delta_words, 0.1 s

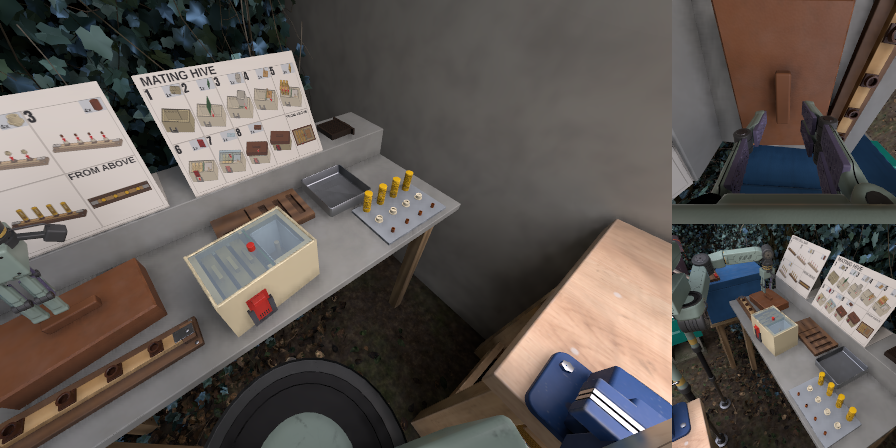R -536 420 207, -11 99 -11, 69 0 -72, 45. Base. Camera 548, 0 73 69, 100 0 0

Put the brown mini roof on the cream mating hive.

R right 1 down 4 away 2 tipaway 0 B500500500
